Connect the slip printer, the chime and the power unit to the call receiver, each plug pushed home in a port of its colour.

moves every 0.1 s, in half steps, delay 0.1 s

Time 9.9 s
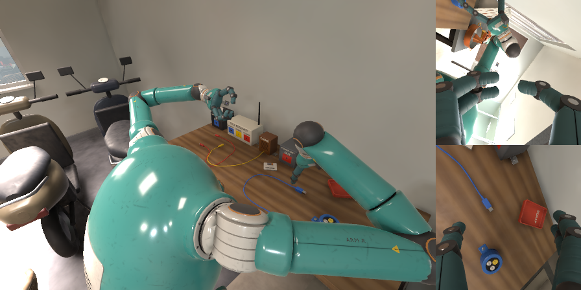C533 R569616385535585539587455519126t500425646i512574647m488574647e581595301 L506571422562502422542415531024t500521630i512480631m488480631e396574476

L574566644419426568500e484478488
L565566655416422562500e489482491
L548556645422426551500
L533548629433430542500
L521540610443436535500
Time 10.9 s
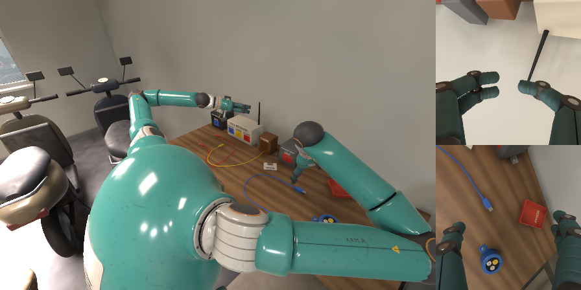C533 R569616385535585539587455519126t500425646i512574647m488574647e581596301 L527600482593535511478529593024t500521630i512480631m488480631e397572476

L490558507487484539500
L486560496489492542500
L481562488491500543500
L472558484494506544500e531518510
L465558486495508545500e528518510
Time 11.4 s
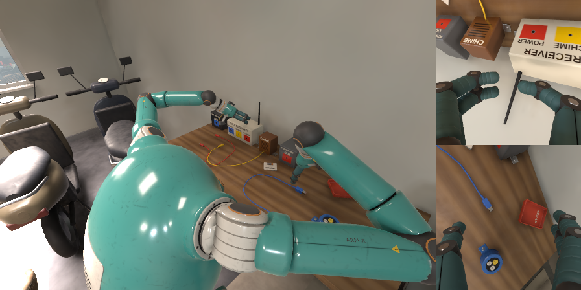C533 R569616385535585539587455519126t500425646i512574647m488574647e581595301 L522617482572568513459526587024t500521630i512480631m488480631e404578480

L460556488495510545500e524514508
L452554492495510545500e519510507
L446546497496508544500e517498504
L442542504495506542500e513492502
L437538511495504539500e508490500
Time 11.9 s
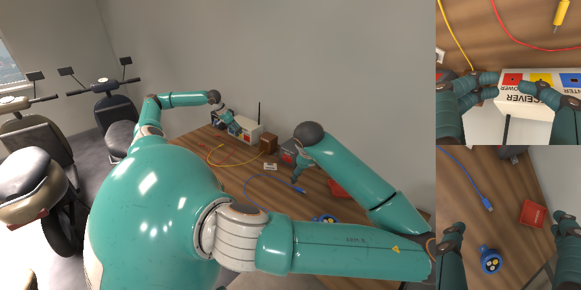C533 R569615385535585539587455519126t500425646i512574647m488574647e581595301 L509631479540592505459513590024t500521630i512480631m488480631e410581482

L436536515497502538500e506492500
L441524518497498532500e503494500
L450516516496498528500e503492500
L454514512497498524500e503494500
L464508511498498518500e499490499
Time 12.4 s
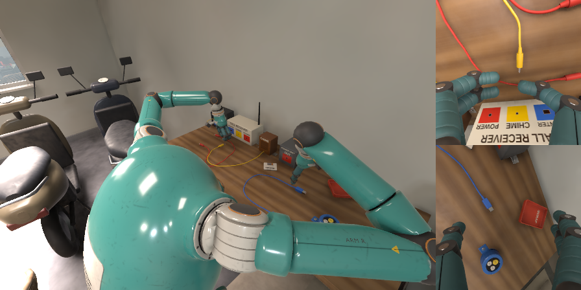C533 R569616385535585539587455519126t500425646i512574647m488574647e581596301 L492639483510599501457503590024t500521630i512480631m488480631e411578481

L471508507498498515500
L481502506498498510500
L489508502
L494502503500500503500
hold
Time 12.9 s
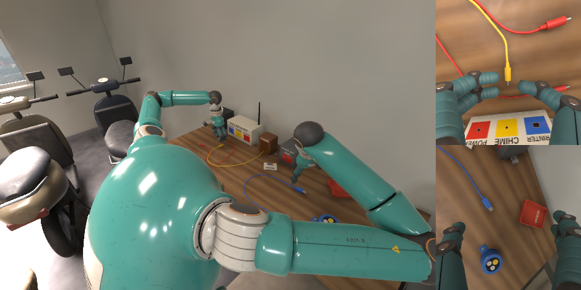C533 R569616385535585539587455519126t500425646i512574647m488574647e581595300 L486641484501600500455501589024t500521630i512480631m488480631e411577481

hold
L506526497501502499500
L507552496501506499500
L504560496
L501548499
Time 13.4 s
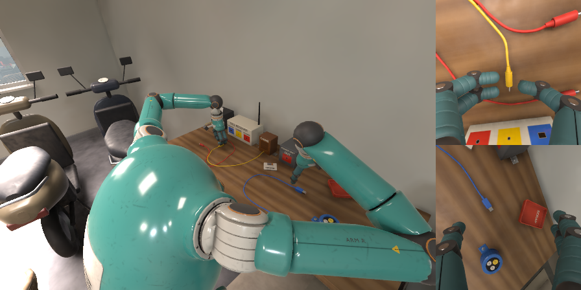C533 R569616385535585539587455519126t500425646i512574647m488574647e581595300 L487646484500600500457500590024t500521630i512480631m488480631e412579482

L500536500
L500524500
L500512500
hold
Lt500495500i500504500m500504500
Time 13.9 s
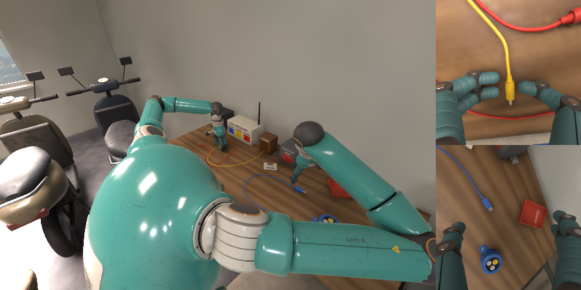C533 R569615385535585539587455519126t500425646i512574647m488574647e581595300 L487654484500600500458500591024t500521630i512480631m488480631e413583482

Lt500494500i500505500m500505500
Lm500505500
Lt500496500i500505500m500505500
Li500505500m500505500
Lt500497500i500505500m500505500
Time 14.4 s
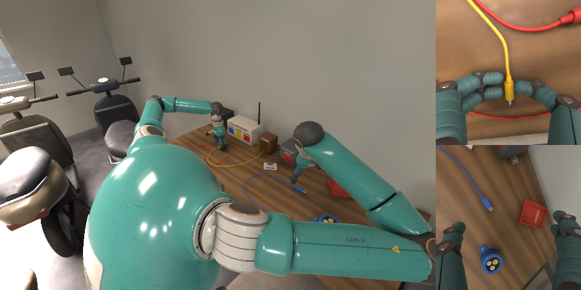C533 R569616385535585539587455519126t500425646i512574647m488574647e581595300 L487654484500600500458500591013t500516630i512485630m488485631e413583482

Lt500497500i500505500m500505500
Lt500501500i500505500m500501500
Lt500498498i500502499m500502499
Lt500492495i500505497m500506496
Lt500486491i500508494m500511493
